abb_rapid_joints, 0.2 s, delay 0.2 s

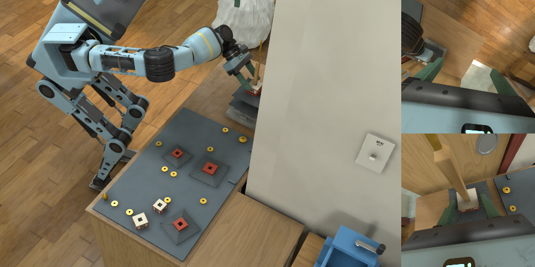R joints 136 11 -106 84 -123 80 97, 682 -62 917, 69 -22 -69, -31 -95 0, 55. L joints 151 22 -84 64 108 -115 48, 567 162 1130, 0 0 -100, 0 100 0, 110. Torso joints 315. Base. Camera 854 -1401 2143, -17 64 -75, 96 29 2
T_ROB_R: MoveAbsJ [136.0,11.1,-106.0,83.8,-123.2,80.2,96.7], vmax, fine, tool0;
T_ROB_R: g_MoveTo 55.4;
T_ROB_L: MoveAbsJ [150.7,21.6,-83.8,64.2,107.6,-115.2,47.9], vmax, fine, tool0;
T_ROB_L: g_MoveTo 110.0;
Set_torso [315.0];
Set_base [0.0,0.0,0.0];

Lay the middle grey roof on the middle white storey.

T_ROB_R: MoveAbsJ [139.4,19.1,-105.8,98.5,-123.0,84.0,101.0], vmax, fine, tool0;
T_ROB_R: g_MoveTo 52.3;
T_ROB_L: MoveAbsJ [150.5,21.5,-83.9,64.3,107.5,-115.0,48.0], vmax, fine, tool0;
Set_torso [316.3];
